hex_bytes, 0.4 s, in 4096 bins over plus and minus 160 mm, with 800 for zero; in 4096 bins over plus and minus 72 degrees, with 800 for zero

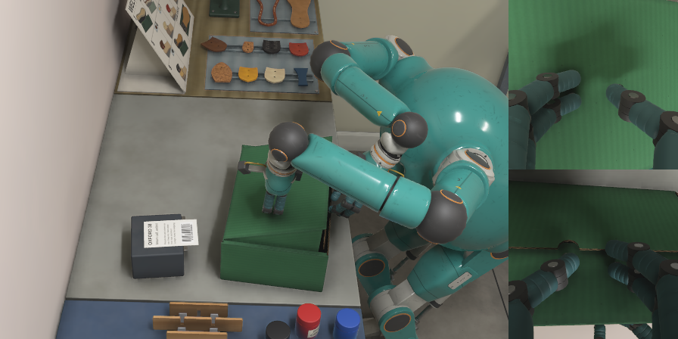R 234 1090 1126, -50 87 -1, 1 -1 -100, 24, tips 0 -21 146, 12 19 147, -12 21 147. L 94 1056 1101, -4 93 36, 11 -35 93, 22, tips 0 20 145, 12 -19 147, -12 -18 146. Base. Camera 1231, 3 67 75, 100 -5 0

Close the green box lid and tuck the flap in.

8008008008048017FBD7A8008008008008008008007EC7FD7F37F5819803803804D918007C67F98008527F680084E803800800800
